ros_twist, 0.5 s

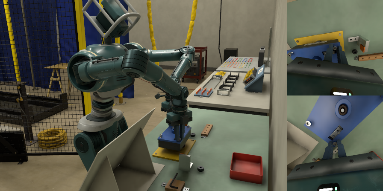R 426 -78 925, 0 1 -100, 58 82 0, 15. L 338 74 924, 0 0 -100, 38 92 0, 15. Base. Camera 755 -1127 1434, -41 87 -27, 91 42 -3

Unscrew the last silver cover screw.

right_twist: {linear: {x: 0.000, y: -0.001, z: 0.000}, angular: {x: -0.01, y: 0.00, z: -1.36}}
right_gripper: {position: 0.000}
left_twist: {linear: {x: 0.000, y: 0.000, z: 0.000}, angular: {x: 0.00, y: 0.00, z: -1.34}}
left_gripper: {position: 0.000}
cmd_vel: {linear: {x: 0.000, y: 0.000}, angular: {z: 0.000}}
